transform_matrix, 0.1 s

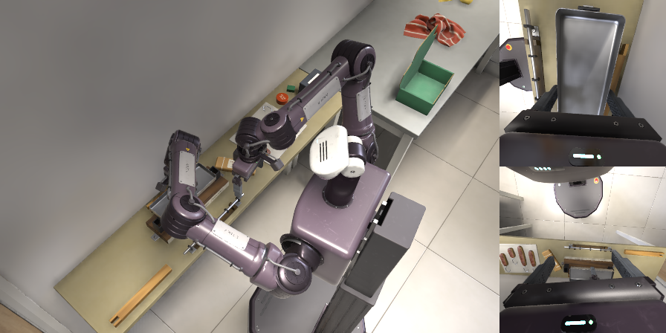R 307 19 1156, 0 0 -100, 0 100 0, 110. L 550 47 911, 0 0 -100, 99 -16 0, 90. Base. Camera -26 623 2230, 27 -49 -83, -86 -51 2
right matrix: -1.000 -0.001 -0.001 0.307 -0.001 1.000 -0.002 0.019 0.001 -0.002 -1.000 1.156; gripper: 0.110
left matrix: 0.162 0.987 0.002 0.550 0.987 -0.162 0.003 0.047 0.004 0.001 -1.000 0.911; gripper: 0.090
base: 0.000 0.000 0.000

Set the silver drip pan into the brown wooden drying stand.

left matrix: 0.163 0.987 0.002 0.547 0.987 -0.163 -0.001 0.033 0.000 0.002 -1.000 0.903; gripper: 0.084
